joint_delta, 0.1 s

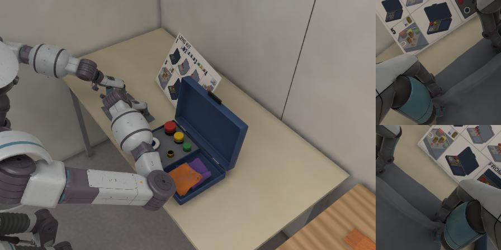R joints 84 21 -74 110 25 -90 70, 672 106 21, 0 0 -100, 99 12 0, 0, tips 21 50 151, 30 68 153, 7 67 152. L joints 88 69 -77 119 44 -55 52, 674 295 21, 0 0 -100, -99 15 0, 0, tips 21 -51 151, 30 -68 153, 6 -66 153. Torso joints 418. Base. Camera 71 -986 1263, 45 53 -72, 78 -63 2

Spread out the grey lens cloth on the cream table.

R508498509507510486496500t502514495i500490496m500497499 L510503508507515487493500t502484494i499512496m500503498 B500500500
